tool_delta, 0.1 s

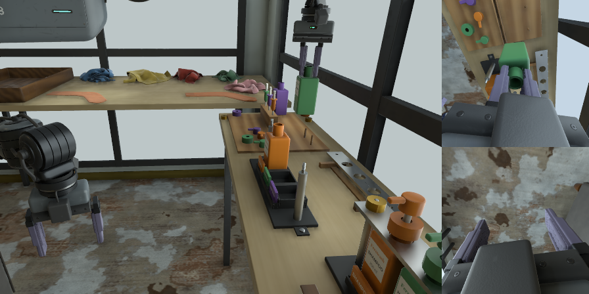R -297 413 471, 0 100 0, -93 0 -37, 94. L 234 128 802, 0 100 0, 95 0 -31, 23. Base. Camera 1163, 0 40 92, 100 -1 0

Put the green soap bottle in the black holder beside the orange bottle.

R500500500 L444495480500500497491 B500500500
